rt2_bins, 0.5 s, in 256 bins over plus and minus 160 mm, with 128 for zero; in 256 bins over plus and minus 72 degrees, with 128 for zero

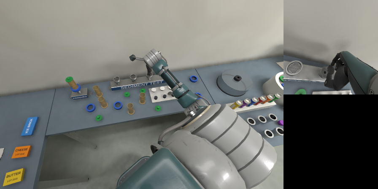R 514 -433 116, 1 1 -100, 67 -74 0, 15, tips 17 25 106, 17 67 108, 6 44 68, -10 41 60, -21 40 54. Base. Head -38 58. Camera 107 -48 710, 42 -33 -85, -62 -78 0

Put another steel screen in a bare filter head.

0 127 128 120 128 128 128 223 128 128 128 128 128 128 128 128 128 128 128 128 128 128 128 128 128 128 128 128
